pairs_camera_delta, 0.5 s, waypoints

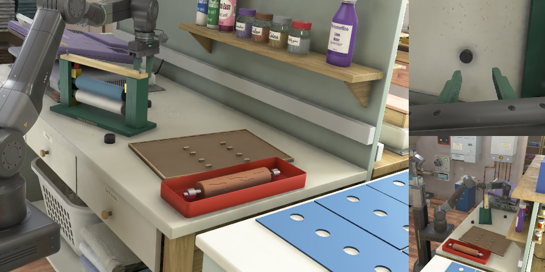R -210 -206 1796, -8 93 35, -56 25 -79, 48. Camera 570, 7 -93 -35

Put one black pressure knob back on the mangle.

position x=+11 y=+48 z=+40 rotation rx=+0.3 ry=+0.1 rz=-0.2
